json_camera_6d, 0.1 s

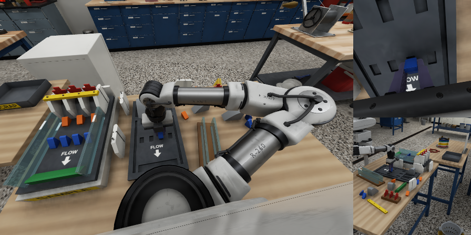R -73 68 528, -1 61 79, 99 -13 11, 21. Base. Head -10 52. Camera 509, 0 -62 -78
{"arm": {"position": [-0.073, 0.068, 0.528], "rotation": [-0.172, -0.781, 0.600, 0.985, -0.132, 0.111], "gripper": 0.021}, "base": [0.000, 0.000, 0.000], "head": [-0.182, 0.899]}

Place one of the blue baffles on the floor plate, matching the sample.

{"arm": {"position": [-0.074, 0.071, 0.531], "rotation": [-0.176, -0.777, 0.604, 0.984, -0.137, 0.111], "gripper": 0.000}, "base": [0.000, 0.000, 0.000], "head": [-0.182, 0.899]}
